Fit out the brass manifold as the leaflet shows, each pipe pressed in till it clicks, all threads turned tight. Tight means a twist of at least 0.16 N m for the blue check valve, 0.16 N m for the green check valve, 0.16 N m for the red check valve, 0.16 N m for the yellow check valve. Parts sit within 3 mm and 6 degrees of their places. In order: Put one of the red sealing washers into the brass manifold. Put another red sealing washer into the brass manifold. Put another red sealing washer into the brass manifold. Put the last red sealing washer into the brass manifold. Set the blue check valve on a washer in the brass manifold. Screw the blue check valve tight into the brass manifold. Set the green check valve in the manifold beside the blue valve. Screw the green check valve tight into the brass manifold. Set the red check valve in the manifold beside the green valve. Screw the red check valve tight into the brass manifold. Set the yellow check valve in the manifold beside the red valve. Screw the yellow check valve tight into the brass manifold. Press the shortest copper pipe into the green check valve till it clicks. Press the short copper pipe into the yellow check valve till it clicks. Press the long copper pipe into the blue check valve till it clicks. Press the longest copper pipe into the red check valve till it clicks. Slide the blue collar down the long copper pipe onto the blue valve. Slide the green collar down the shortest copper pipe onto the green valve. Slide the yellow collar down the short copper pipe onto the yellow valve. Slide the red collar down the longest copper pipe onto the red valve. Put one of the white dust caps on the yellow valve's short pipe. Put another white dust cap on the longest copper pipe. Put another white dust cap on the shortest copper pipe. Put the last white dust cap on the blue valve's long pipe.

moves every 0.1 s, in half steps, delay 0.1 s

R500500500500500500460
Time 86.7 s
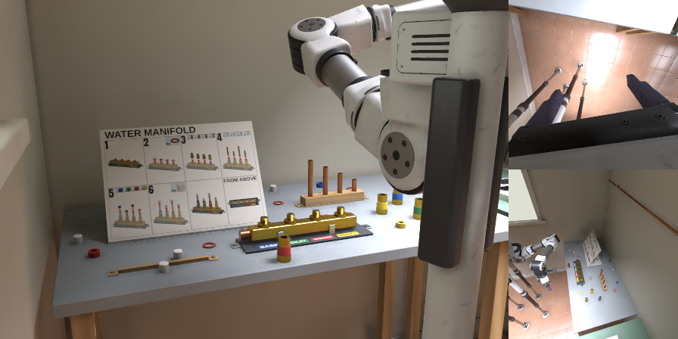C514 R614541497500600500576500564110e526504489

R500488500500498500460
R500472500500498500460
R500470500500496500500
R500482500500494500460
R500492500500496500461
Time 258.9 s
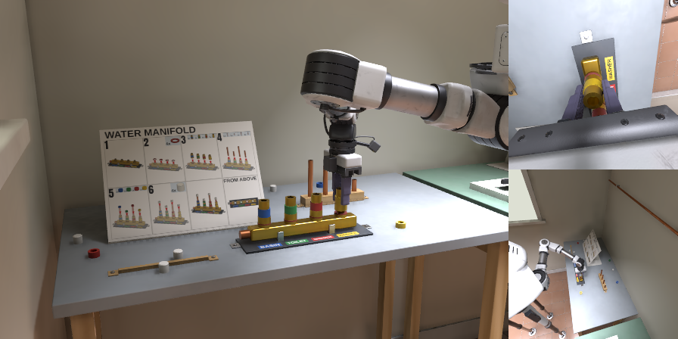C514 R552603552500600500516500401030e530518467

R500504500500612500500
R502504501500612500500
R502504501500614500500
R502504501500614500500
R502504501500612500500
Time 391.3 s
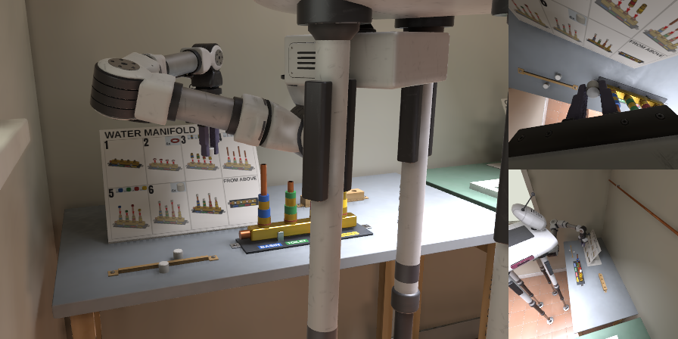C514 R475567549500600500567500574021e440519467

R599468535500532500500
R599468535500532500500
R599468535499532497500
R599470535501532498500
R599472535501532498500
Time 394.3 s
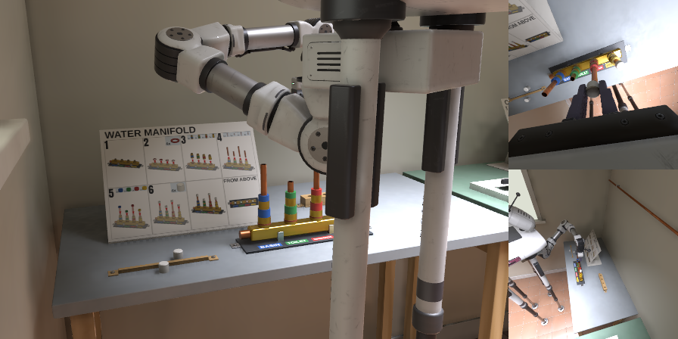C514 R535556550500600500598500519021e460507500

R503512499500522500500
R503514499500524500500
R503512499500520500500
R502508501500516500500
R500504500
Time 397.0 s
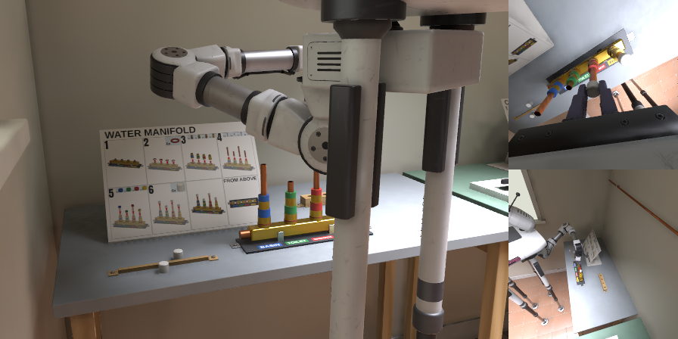C514 R536570546500600500600500500021e457516501

hold
hold
hold
R498486499
R496460498
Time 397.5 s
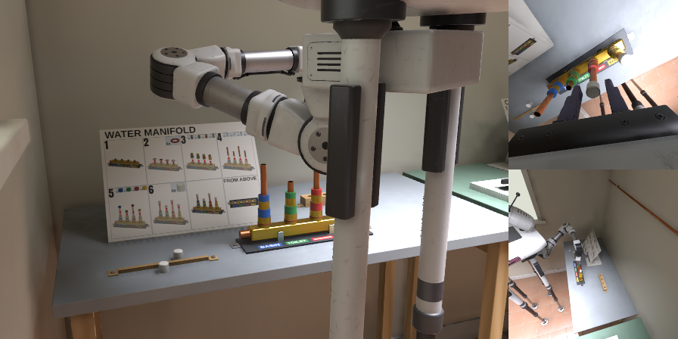C514 R535570546500600500600500500040e457516501

R486444479500484500500
R465448450500456500500
R447466428500430500500e469462394
R439488417500416500500e463486384
R431508419500410500500e461516383
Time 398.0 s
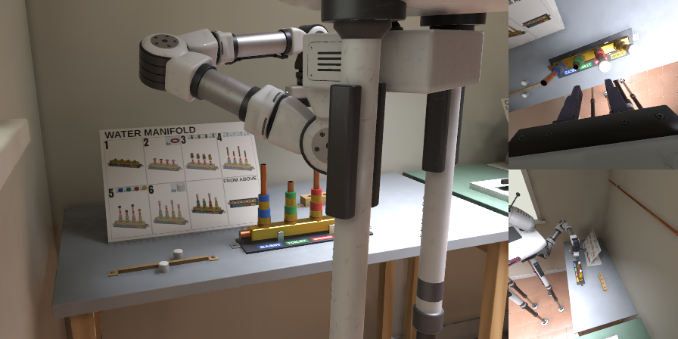C514 R527559535500600501593500536040e452509481

R425524427498408499500
R419536438498406499500
R419544447498408499500
R417550455500408500500
R415554460500408500500
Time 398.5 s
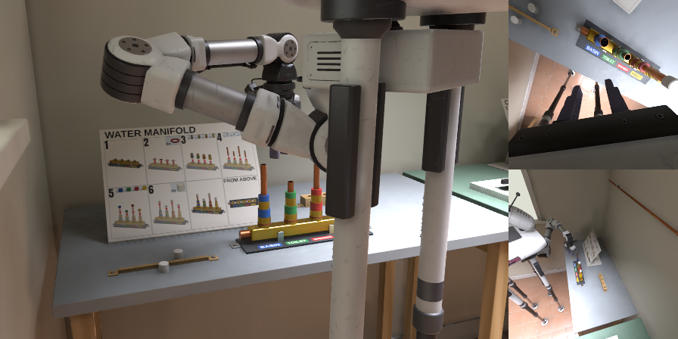C514 R507567518501600500535500594040e447513447

R416554463500408500500
R416556466500410500500
R416558470499410502500
R416560475499408502500
R416560475500408500500
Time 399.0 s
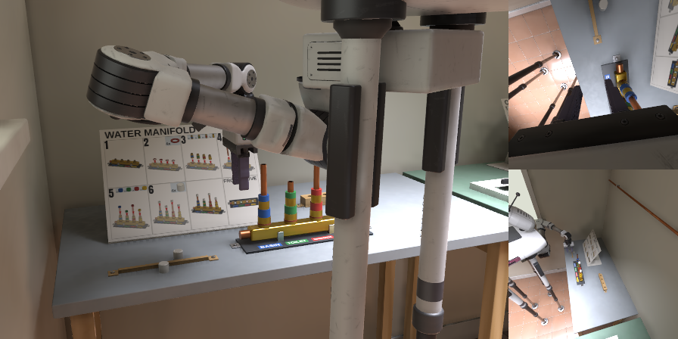C514 R485582509500600500453500588040e453515423

R416560475500410500500
R416560475500410500500
R415560476501408503500
R415560476501408503500
R415560476500410500500
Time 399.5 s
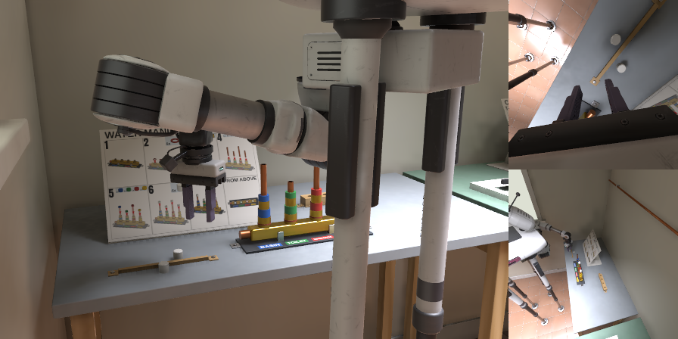C514 R464597503500600500405500532040e456518415

R426554477500418500500
R439544482500434500500
R461528489499458502500
R482512495501482503500
hold
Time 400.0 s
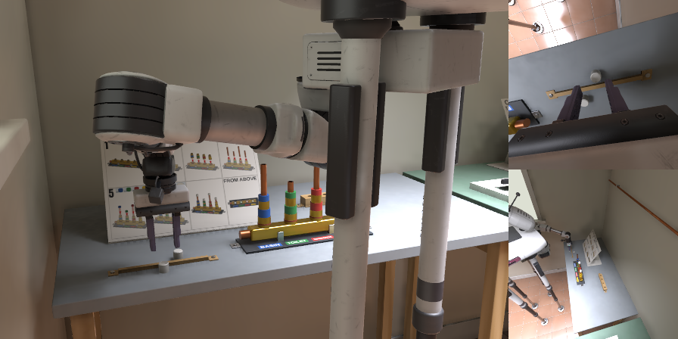C514 R447610497500600500406500466040e456523412

R502498501500500500500
hold
hold
R498522499
R497542496
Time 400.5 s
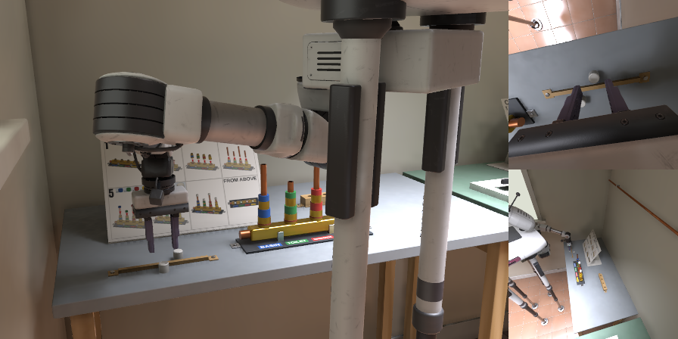C514 R447610497500600500406500466040e456524412

R499548497
R500540500
R500524500
hold
hold
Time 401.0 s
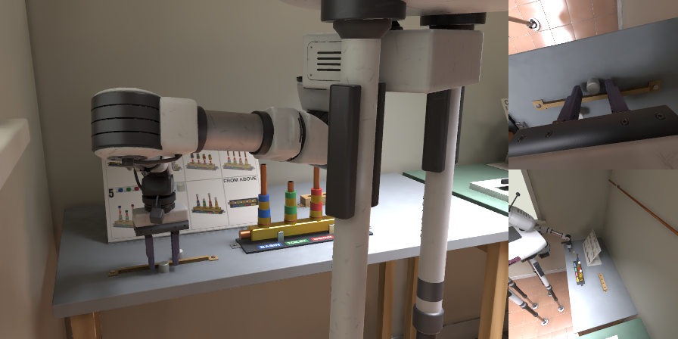C514 R446620497500600500406500466040e455529413

hold
R500500500500500500460
hold
hold
hold
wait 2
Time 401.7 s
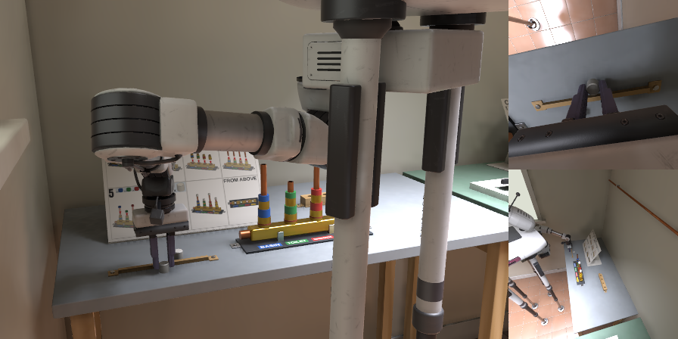C514 R446620497500600500406500466021e455529413

R504484500
R510458503
R526434507500508500500
R550422512500520500500
R570420518500528500500
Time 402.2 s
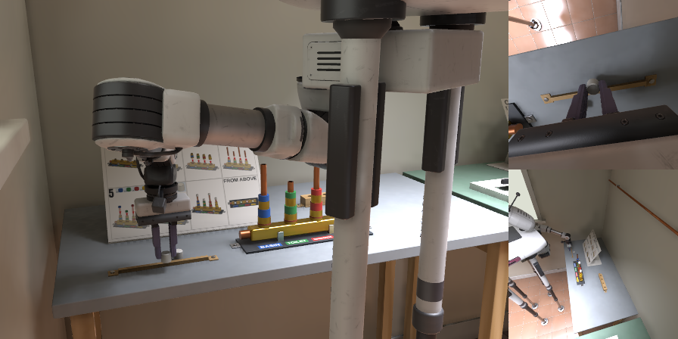C514 R450610498500600500405500469021e457521412

R579422521500532500500
R585426524500534500500
R586430524498534499500e491490522
R588432525499534497500e481510528
R588434525499534497500e480500539
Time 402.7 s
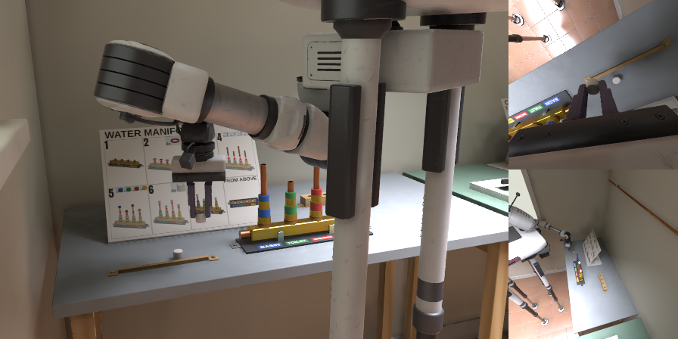C514 R472589504499600500400499499021e456515417

R589436528500534500500
R589438533500534500500e472492571
R588440539499534497500e464506592
R589446546499534497500e472488607
R585456558498532499500e474490628
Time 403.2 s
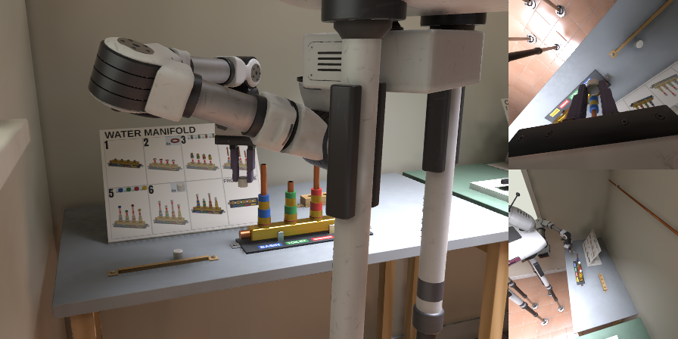C514 R495573512500600500404500529021e450511437

R580466571500532500500e478504646
R572486582501534498500e492502647
R561510590501534498500e505498638
R544530579501530498500
R528544555503524499500
